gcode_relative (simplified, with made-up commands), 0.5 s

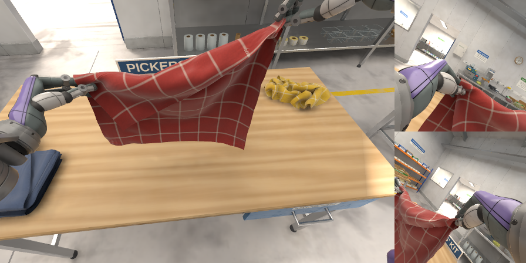R 457 -189 1253, 49 42 -76, 58 49 65, 0, tips 16 43 124, 22 55 126, 6 47 123, -12 47 122. L 454 193 1137, 60 -76 -26, -79 -52 -32, 0, tips 15 -42 126, 22 -53 126, 5 -48 124, -13 -47 122. Base. Head -5 52. Camera 123 -6 1384, 61 -5 -79, -9 -100 0

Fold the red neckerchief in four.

T2 G91 G1 X-0.2 Y0.1 Z-0.8
